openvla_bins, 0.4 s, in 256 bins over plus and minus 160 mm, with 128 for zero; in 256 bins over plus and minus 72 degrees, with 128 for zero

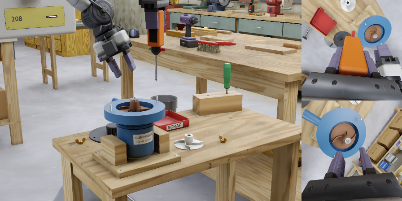R -75 -89 1234, 44 88 18, 89 -39 -24, 36. L 14 -233 1304, 2 96 27, -39 26 -88, 42. Base. Camera 526, -2 -96 -27

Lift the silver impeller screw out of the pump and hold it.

145 148 131 133 119 161 98 154 122 170 128 140 131 86 128 128 128
